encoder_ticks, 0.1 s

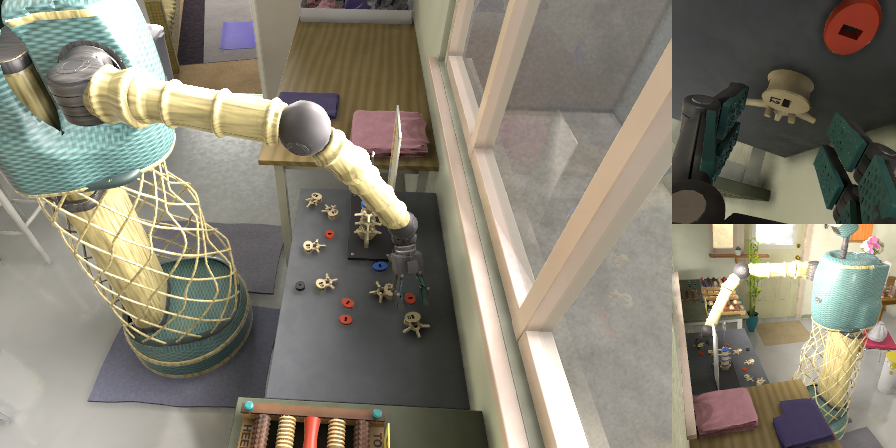R joints 92 25 20 67 87 54 -40, 827 -545 74, 2 -64 -76, 100 4 -1, 66. Torso joints 814. Base. Camera 462 -1223 1171, 13 68 -72, 98 -19 0
3094,2338,2278,2810,3033,2668,1589,66,814,0,0,2048

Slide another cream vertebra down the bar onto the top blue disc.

3088,2339,2279,2803,3033,2665,1586,66,814,0,0,2048
